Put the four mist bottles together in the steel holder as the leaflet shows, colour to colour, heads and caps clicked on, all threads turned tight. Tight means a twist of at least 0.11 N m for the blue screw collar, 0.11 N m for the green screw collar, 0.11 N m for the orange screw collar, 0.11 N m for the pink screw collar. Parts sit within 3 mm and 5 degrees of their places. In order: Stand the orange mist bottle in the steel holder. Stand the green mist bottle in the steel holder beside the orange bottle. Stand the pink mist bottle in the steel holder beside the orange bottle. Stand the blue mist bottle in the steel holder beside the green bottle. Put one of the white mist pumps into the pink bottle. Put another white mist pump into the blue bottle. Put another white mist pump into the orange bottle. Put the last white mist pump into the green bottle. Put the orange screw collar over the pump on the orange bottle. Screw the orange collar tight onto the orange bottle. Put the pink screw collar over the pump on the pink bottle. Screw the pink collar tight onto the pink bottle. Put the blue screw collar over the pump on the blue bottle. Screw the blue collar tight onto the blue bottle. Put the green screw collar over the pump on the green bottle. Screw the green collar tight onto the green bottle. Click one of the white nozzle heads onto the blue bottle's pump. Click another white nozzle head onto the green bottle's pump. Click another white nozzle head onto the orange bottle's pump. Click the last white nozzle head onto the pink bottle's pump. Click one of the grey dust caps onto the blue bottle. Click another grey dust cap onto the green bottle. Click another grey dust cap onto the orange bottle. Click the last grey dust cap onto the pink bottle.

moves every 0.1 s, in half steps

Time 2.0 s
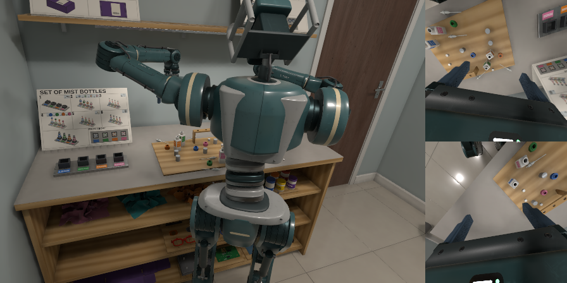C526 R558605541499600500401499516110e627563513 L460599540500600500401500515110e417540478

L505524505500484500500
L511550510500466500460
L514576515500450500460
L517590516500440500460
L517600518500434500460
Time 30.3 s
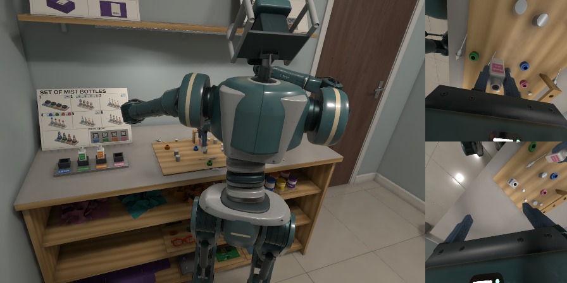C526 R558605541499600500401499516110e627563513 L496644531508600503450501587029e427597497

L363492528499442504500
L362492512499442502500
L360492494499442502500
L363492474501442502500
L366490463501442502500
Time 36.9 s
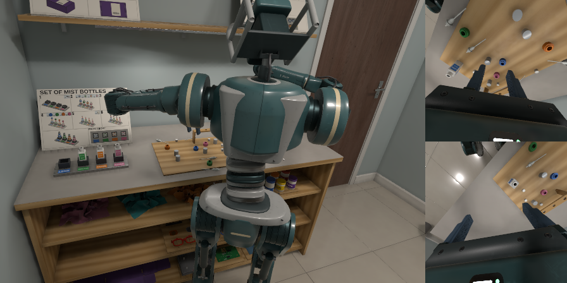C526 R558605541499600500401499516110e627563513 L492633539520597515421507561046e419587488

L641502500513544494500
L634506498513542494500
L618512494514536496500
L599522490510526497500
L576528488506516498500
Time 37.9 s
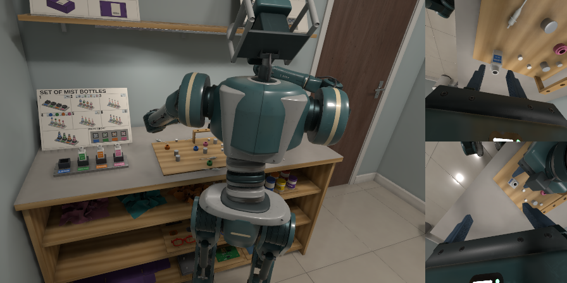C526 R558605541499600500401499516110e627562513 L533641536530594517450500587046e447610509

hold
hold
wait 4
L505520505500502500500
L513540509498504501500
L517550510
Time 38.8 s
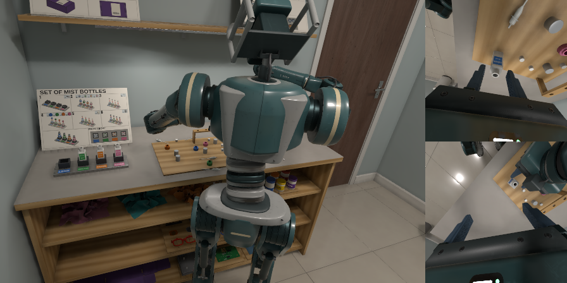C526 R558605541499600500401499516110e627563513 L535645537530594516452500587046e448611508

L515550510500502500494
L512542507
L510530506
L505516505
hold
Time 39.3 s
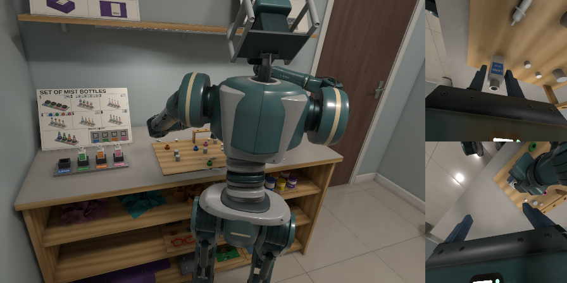C526 R558605541499600500401499517110e627562513 L538655539530594516452500588040e451615507

L500500500
L499500498500500500460
hold
L500500500
hold
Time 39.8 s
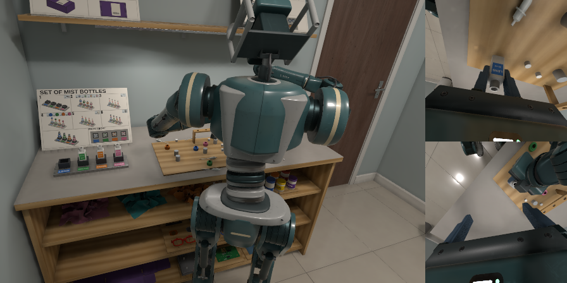C526 R558605541499600500401499516110e627563513 L538655539530594516452500588029e450615507

hold
hold
L473492509
L446482516
L429460515500498500500
L422444508498494501500
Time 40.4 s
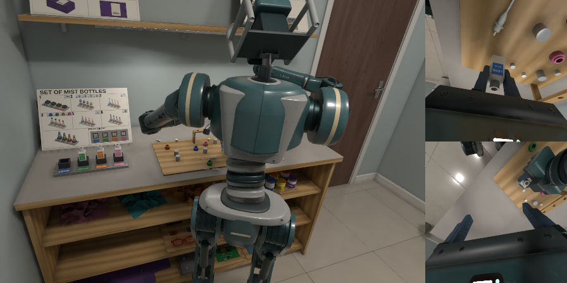C526 R558605541499600500401499516110e627563513 L526649542530594516451500587029e443610505

L401448499497484503500
L379464487495476505500
L368478479495472503500
L366482479495472503500
L367482481497472503500
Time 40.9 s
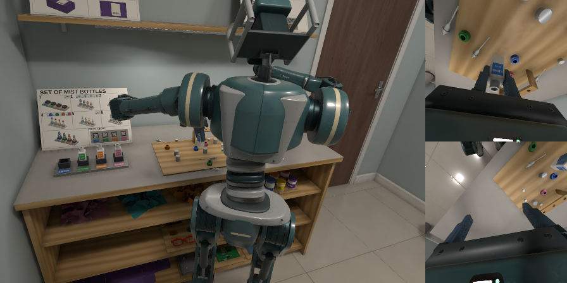C526 R558605541499600500401499516110e627563513 L494641538523595519433502574029e420590489

L368482479497472505500
L367482473497470503500
L370482470497470503500e489334418
L369480466497470503500
L368480462497470503500
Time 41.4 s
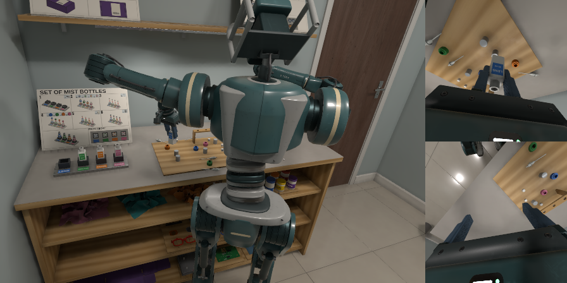C526 R558605541499600500401499517110e627563513 L459635529516596522415502553029e412549466

L371482458499470502500
L371482458499470502500
L371480458499470502500
L373480457501472502500
L373480457501472504500
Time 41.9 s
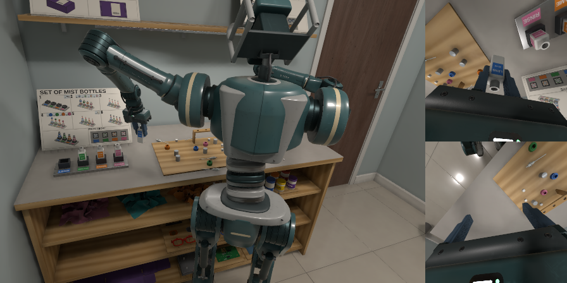C526 R558605541499600500401499516110e627563513 L425630517508596525404500529029e420530447

L371482458501470502500
L373482457501470502500
L371482458502470501500
L370480456502470501500
L370480456502470501500
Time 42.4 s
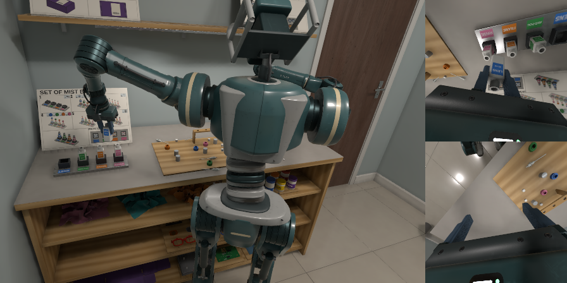C526 R558605541499600500401499516110e627563513 L391625505500596528400500502029e422532435

L370480456502470501500
L371480458502470501500
L371484458504472501500
L375494458504472501500
L398526465504472501500
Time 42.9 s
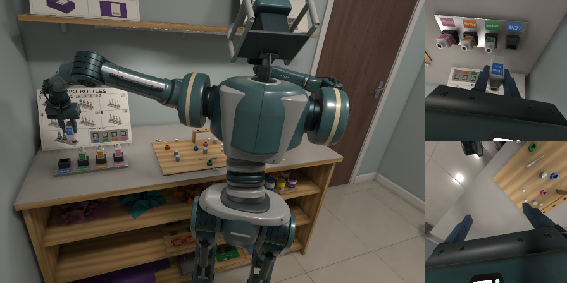C526 R558605541499600500401499516110e627563513 L358622493493595530403500476029e419541433

L423560475504474501500
L455578487504478501500
L482576496502484501500
L496562501e493522514
L501546502501496502500e493518512
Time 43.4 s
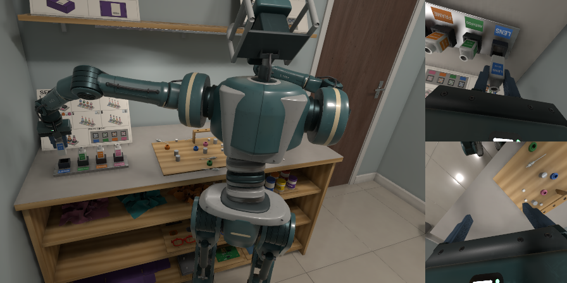C526 R558605541499600500401499516110e627563513 L350640490488594531407500462029e414553438

L500528500e496508509
L500514500
L500504500
L502502499
hold
L500500500
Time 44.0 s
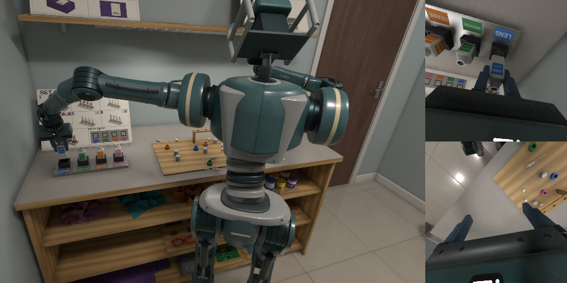C526 R558605541499600500401499517110e627563513 L350643490487594531408500462029e414554439

hold
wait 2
L500502500
L501506498
L501510496
L501512498
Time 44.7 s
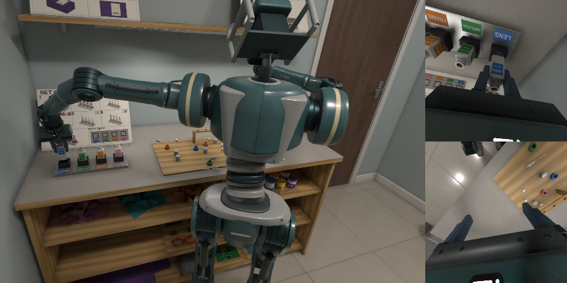C526 R558605541499600500401499516110e627563513 L350644490487594531408500462029e413554439

L500512500
L500512500
L500512500
L500512500
L500512500
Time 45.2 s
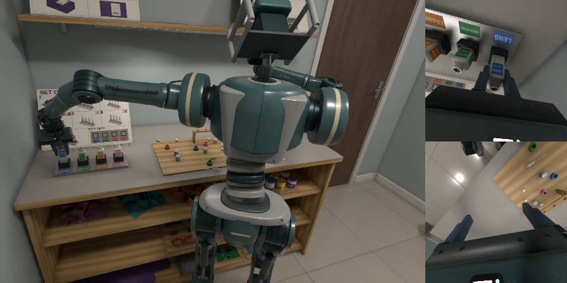C526 R558605541499600500401499516110e627563513 L351647490487594531408500462029e413556440

L500510500
L500510500
L500512500
L500512500
L500512500
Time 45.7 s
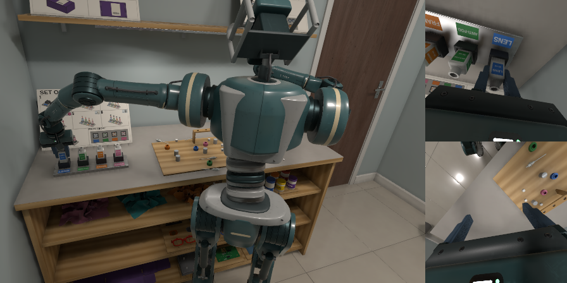C526 R558605541499600500401499516110e627563513 L350650490487594531408500462029e413558440

L499512498
L500512500
L500510500
L500510500
hold
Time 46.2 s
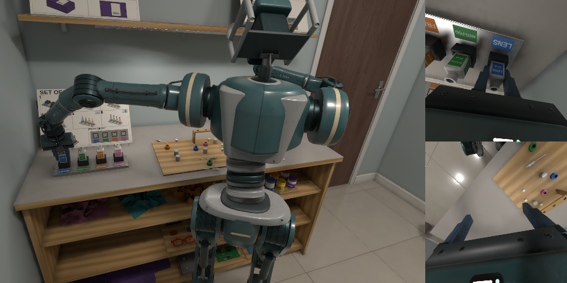C526 R558605541499600500401499516110e627563513 L350653490487594531408500462029e412560441

hold
L500502500500502500513
hold
hold
hold
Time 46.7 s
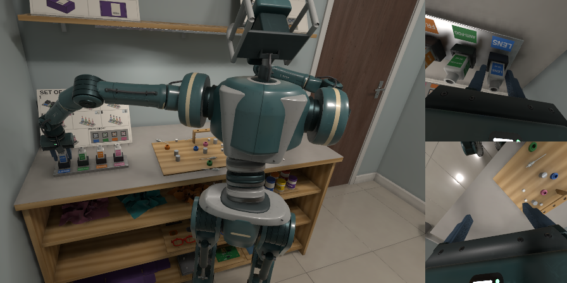C526 R558605541499600500401499516110e627563513 L350653490487594532407500463042e412560441

hold
L500482500
L500452500
L507420504499502502500
L520402513497506503492
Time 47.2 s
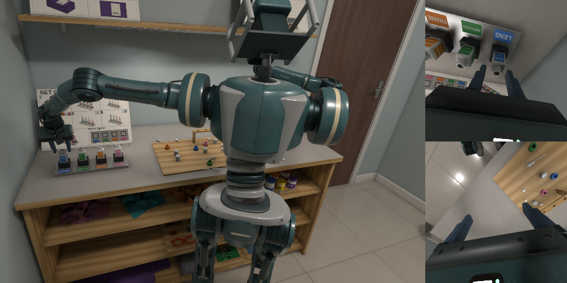C526 R558605541499600500401499516110e627563513 L351641491486594531407499464042e414554438

L546418533493512504500
L580452560487518506500
L605488576484522508500e511432543
L614510579484524508500
L614518579483524507500
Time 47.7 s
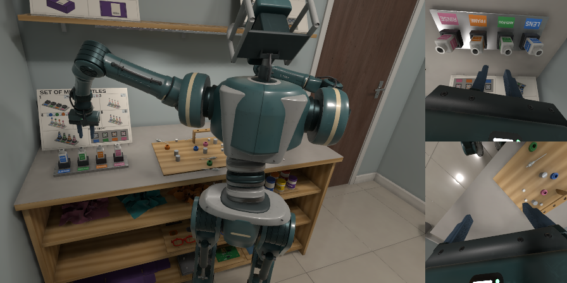C526 R558605541499600500401499517110e627563513 L375634508485597521402489481034e417537444

L615520581485524506500
L612520578485524506500
L612520578483524505500
L612518580483524505500
L612518580485524504500
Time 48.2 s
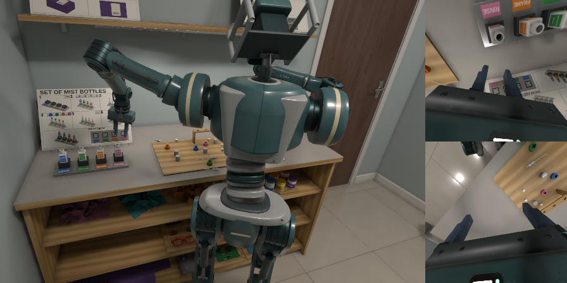C526 R558605541499600501401499516110e627563513 L404639529483598510402483505034e416538463

L610516579485524504500
L603516576485524504500
L598516573484522502500
L593514569486520502500e510680560
L591512569486520502500e538668575
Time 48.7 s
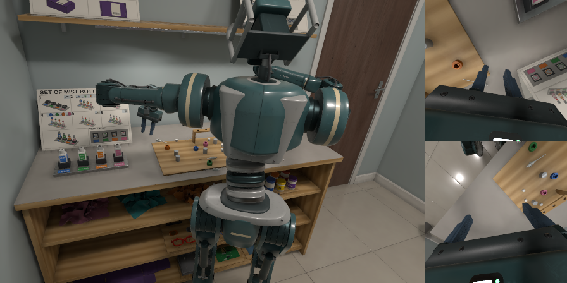C526 R558605541499600501401499516110e627563513 L430643549482598499405483527034e413573478

L601512577486522502500e567642598
L610518579484522500500e587610609
L615518581484524500500
L615518581482526501500
L614516579484526500500
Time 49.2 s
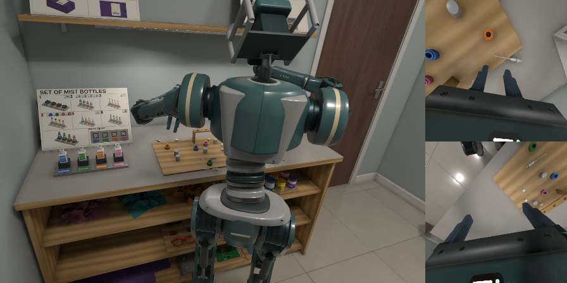C526 R558605541499600501401499517110e627563513 L459647570481597487413489549034e435599506

L614518579483524498500
L607518575485522498500
L597518571485522498500
L580518560489518497500
L567518549491514498500
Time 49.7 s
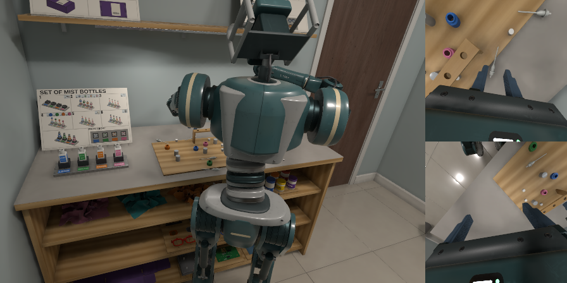C526 R558605541499600500401499517110e627563513 L484651588479595477424499565034e469596528

L541524531496508499500
L518530514499504498500
L501530502
L500522500
hold
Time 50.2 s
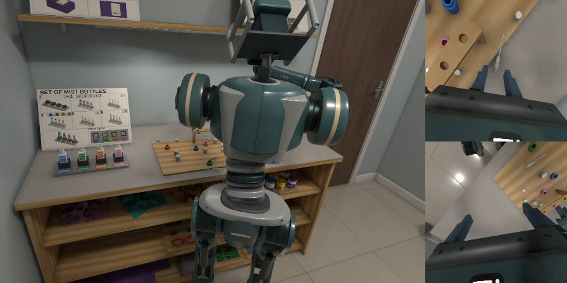C526 R558605541499600500401499516110e627563513 L488657591479595476426500567034e482593532

hold
hold
L498502501
hold
hold
hold
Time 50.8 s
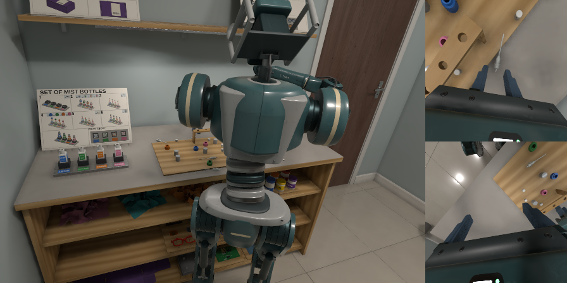C526 R558605541499600500401499517110e627563513 L488657591479595476426500567034e482593532

L492518494
L487534489501500502494
L484540488
L492532494500500500500
L495520495
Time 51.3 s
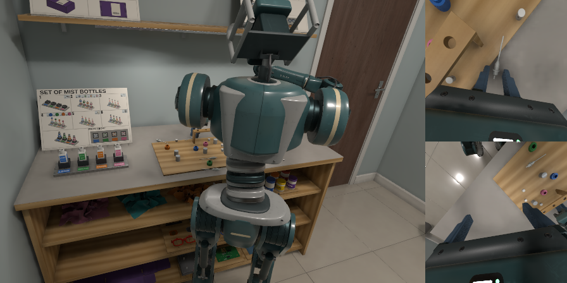C526 R558604541499600501401499517110e627563513 L485663589479595476426500567028e481596530

L497514497500500500485
hold
hold
hold
hold
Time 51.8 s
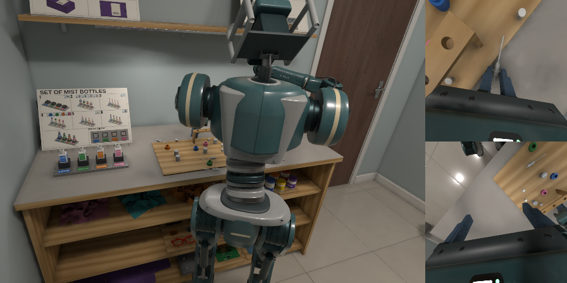C526 R558605541499600500401499516110e627563513 L485664589479595476426500567017e480597530

hold
L497480497
L492452494
L479438485504496501500
L465444470509494502500
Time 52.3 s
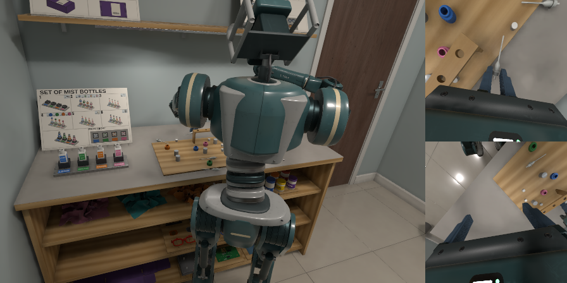C526 R558605541499600500401499516110e627563513 L483655587478595479425498566017e472598528

L454452460512492505500e401510462
L445460455522488506500
L437468448531482506500
L426470441537478507500
L419470437543476505500
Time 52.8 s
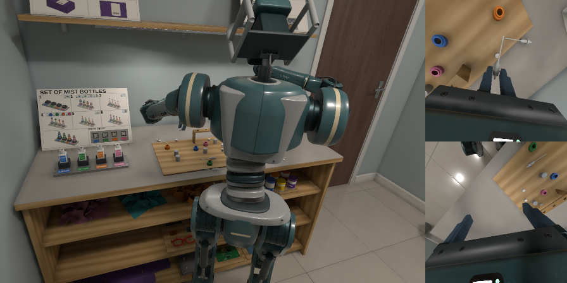C526 R558605541499600500401499516110e627563513 L467645573474597501417478552017e443601513

L416468433547474504500
L414464432549474504500
L416464433546476500500
L426468439541478499500
L434470445539480498500
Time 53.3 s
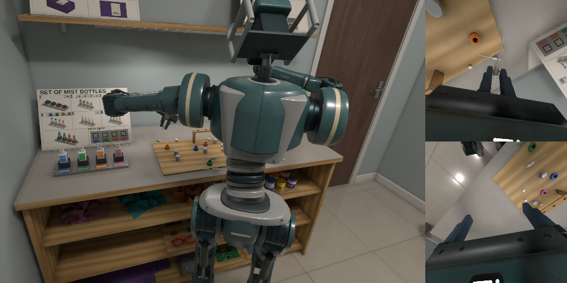C526 R558605541499600500401499516110e627563513 L446637556468589534410460519017e416584483

L437472448538484496500e463312423
L437472448538484494500e490314430
L429468442541482491500e514336428
L423464437545482490500e526368419
L418460433549482489500e528406402
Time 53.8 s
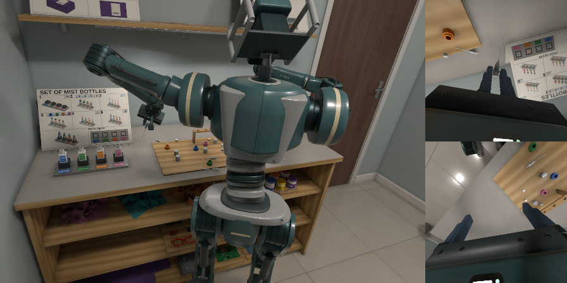C526 R558605541499600500401499517110e627563513 L427628541465572560407464490017e414541463

L418460431548482487500e523450384
L418460431550484485500
L420460430550486485500
L429460426548490485500e541536342
L449460423545492484500e556544351
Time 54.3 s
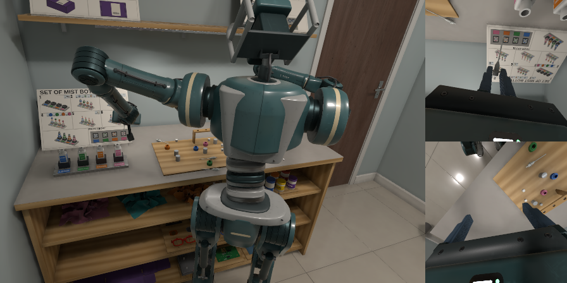C526 R558605541499600500401499516110e627563513 L407617521464544582407485467017e423538427

L476470424540494485500e566558365
L507492432530494488500e550538416
L527514452519498493500e517504479
L523528477510500497500e485494523
L509532496e472498534
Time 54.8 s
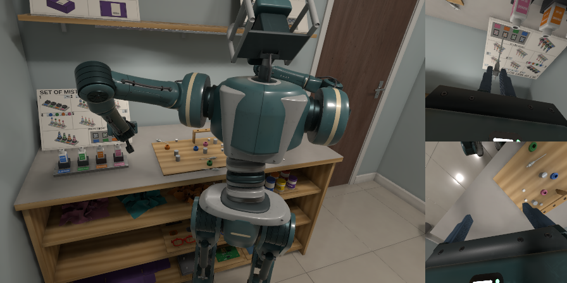C526 R558605541499600500401499517110e627563513 L410619508464530589407500463017e431544410

L501524502e475498531
L498514501e485496521
Le492496510
hold
hold
hold
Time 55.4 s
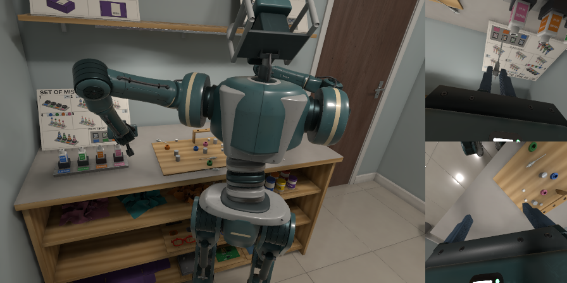C526 R558605541499600500401499516110e627562513 L409621508464530589407499463017e427544415

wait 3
L494500502e496496509
L486500504e493492514
L481502505e491490519
L477502506501500502500e489492521
L479504506
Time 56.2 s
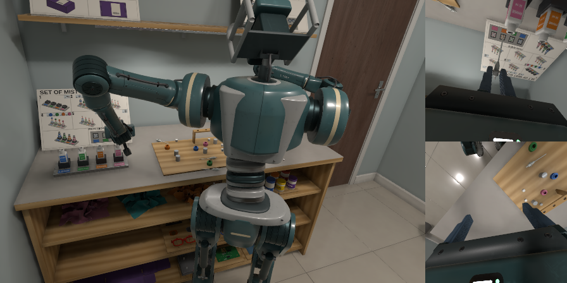C526 R558605541499600500401499516110e627563513 L406621509464530589407499463017e426542419

L483504505
L488508503
L492512502
L497514503
L497510505
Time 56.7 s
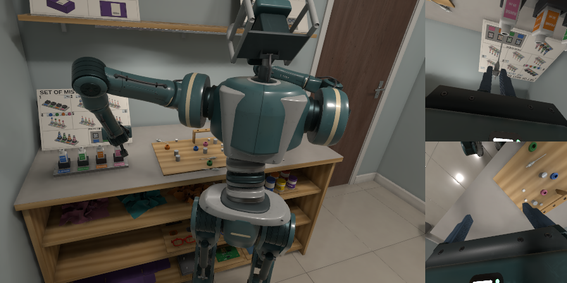C526 R558605541499600500401499516110e627563513 L403624510464529589407499463017e424544421

L495510505
L495510505
L497508503
L498506501
L500504500
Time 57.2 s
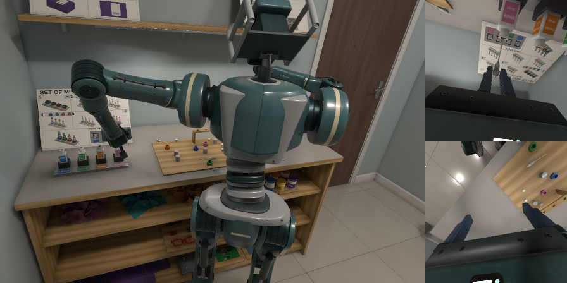C526 R558605541499600500401499516110e627563513 L402626511464529589407499463017e422546422

hold
hold
hold
L500512500
L499526498499500502500
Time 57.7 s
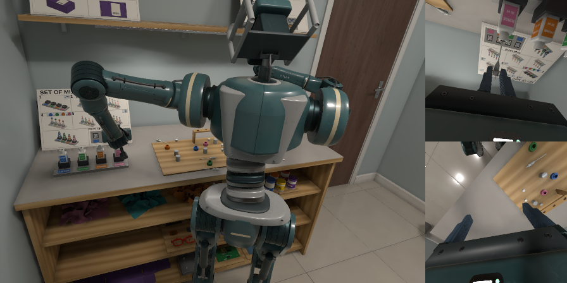C526 R558605541499600500401499516110e627563513 L402628511464529589407498463017e422547422

L501538498
L501542498500500500500
L501542498
L499536498
L498526499
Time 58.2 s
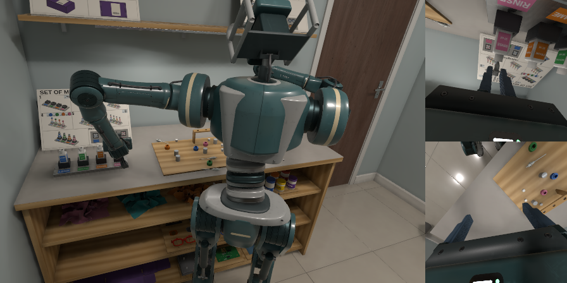C526 R558605541499600500401499516110e627563513 L402638511464529589407498463017e418554427

L500518500
L500512500
L500508500
hold
hold
hold
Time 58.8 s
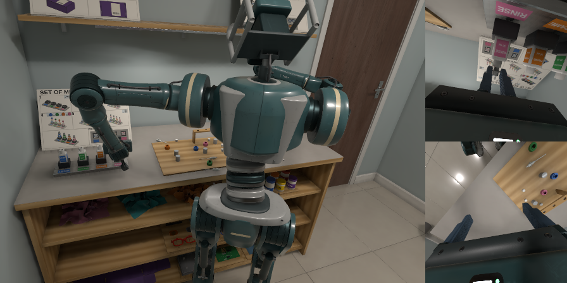C526 R558605541499600500401499517110e627563513 L402640511464529589407498463017e417557429

L500500500500498500514
hold
L500500500500500500500
hold
L501488504499500498504
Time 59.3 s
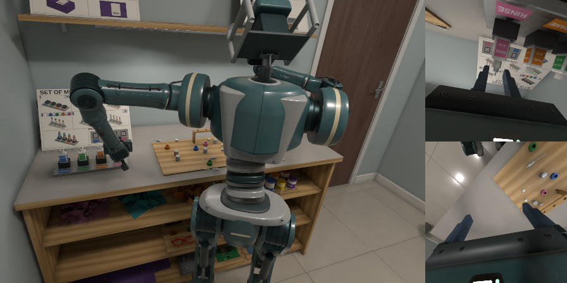C526 R558605541499600500401499516110e627563513 L402640511464529589407498463031e417557429

L504464509
L512460524491498490500
L523482548479496477500
L532506566470494466500
L537520571467492463500
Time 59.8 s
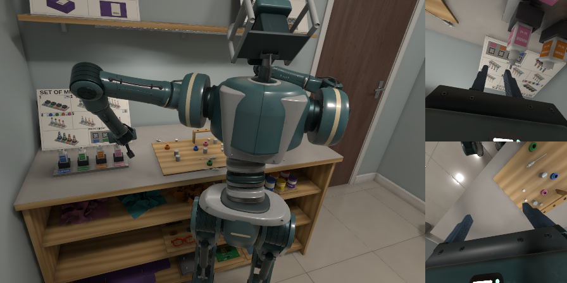C526 R558605541499600500401499517110e627563513 L406635520467545583409507460035e417549431

L539526568466490464500
L538530565466488464500
L535528561467486467500
L532524558470486471500
L530522552472486472500
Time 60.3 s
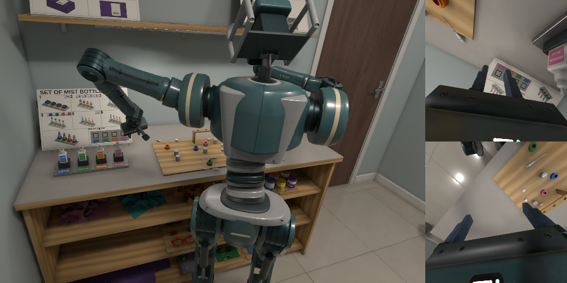C526 R558605541499600501401499516110e627563513 L415642537478576562418520446035e414543456

L528520551472486474500
L528520551471484477500
L531520554471484477500
L534520559469482475500e489574546
L537518563466482474500e482636527
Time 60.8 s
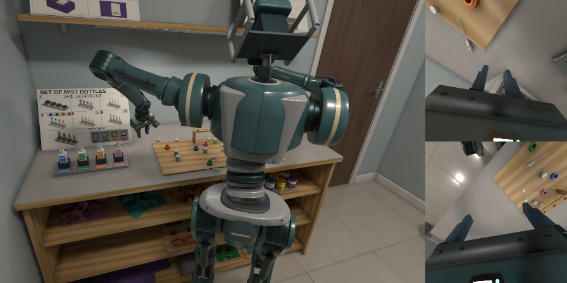C526 R558605541499600501401499517110e627563513 L422647552489592537432520429035e413550474

L534516557467482476500e491682519
L528516553467482478500e519694534
L531516556466482480500
L533524555462480483500
L534522551467484486500
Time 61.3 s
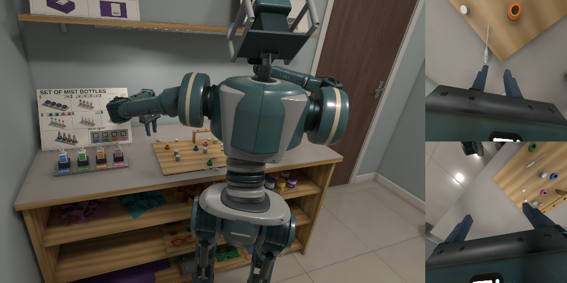C526 R558605541499600501401499516110e627562513 L431653566507600505449508414035e421593488

L524520535479490491500
L511516520489494497500
L505510511
L502504506498498501500
hold
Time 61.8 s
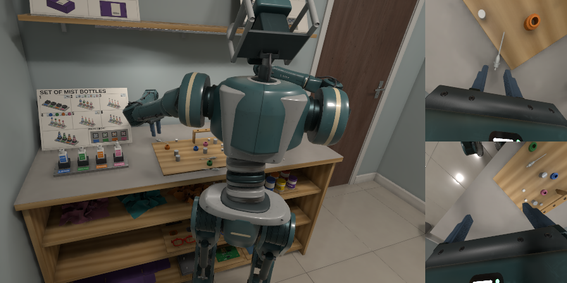C526 R558605541499600500401499516110e627562513 L435656572512599494454500411035e430599500

L498500501
hold
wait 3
L503520497e498500499
L507540496501502502494
L505546497
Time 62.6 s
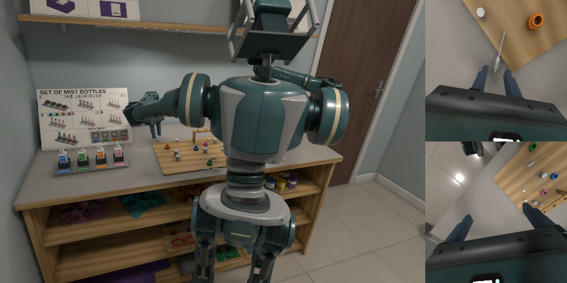C526 R558605541499600500401499516110e627563513 L435660571511599494454500411031e430599499

L506538498500500500500
L502520499
hold
L500500500
L500500500500500500485
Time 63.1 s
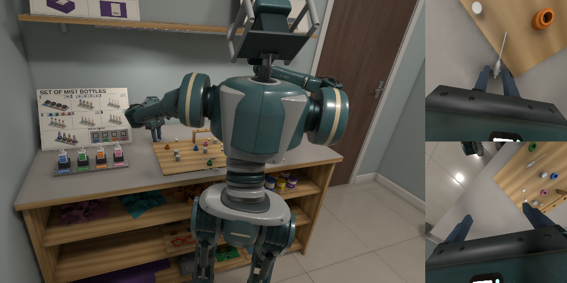C526 R558605541499600500401499516110e627563513 L436665571511599494454500411029e431601499

hold
hold
hold
hold
hold
L500472500
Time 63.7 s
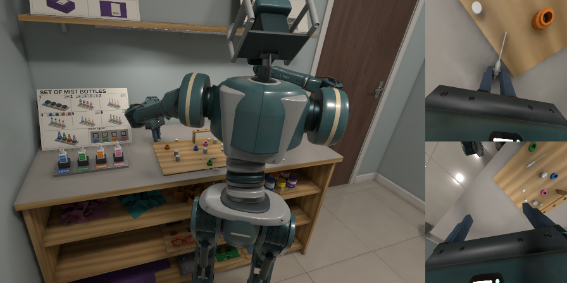C526 R558605541499600500401499516110e627563513 L436665571511599494454500411017e431601499

L499442498502502501500
L487416491511508501500
L474412478518514504500
L452422459524520504500
L437442442524522506500
